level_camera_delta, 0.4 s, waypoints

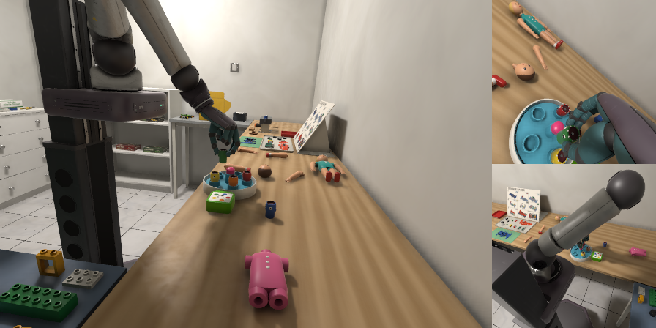R -57 190 745, 0 100 0, 99 0 -12, 21, tips 15 27 124, 24 63 125, 7 63 125, -10 42 56, -22 41 51. Base. Camera 1116, 2 29 96, 100 -6 0

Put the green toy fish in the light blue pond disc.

R485532540500482500485t501512497i499493498m500494498r500500500l500500500
